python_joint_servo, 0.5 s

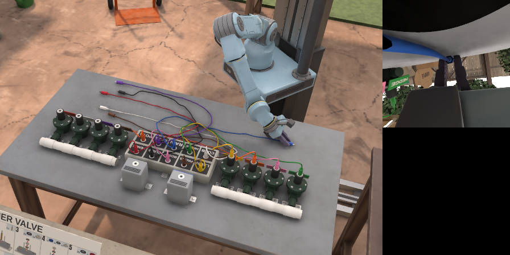R joints -24 58 37 113 59 21 30, 267 474 14, -44 59 -67, -80 -60 0, 14. Torso joints 522. Base. Camera 1264 1303 1268, -39 -60 -69, -85 52 3
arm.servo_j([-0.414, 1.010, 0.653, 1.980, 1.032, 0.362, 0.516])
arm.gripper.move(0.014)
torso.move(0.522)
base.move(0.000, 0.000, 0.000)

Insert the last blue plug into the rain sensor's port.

arm.servo_j([-0.464, 0.919, 0.579, 1.969, 0.950, 0.432, 0.577])
arm.gripper.move(0.000)
